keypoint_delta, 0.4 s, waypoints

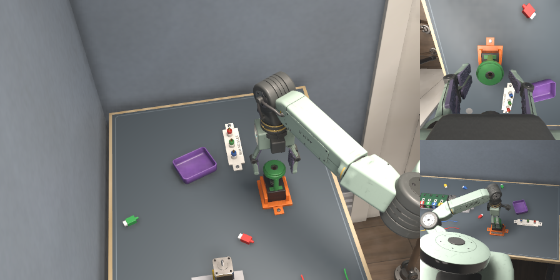R 71 1079 895, 0 100 0, -99 0 -12, 76. Base. Camera 1190, -6 74 68, 100 8 0

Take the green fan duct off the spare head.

R500510500500499501500499501
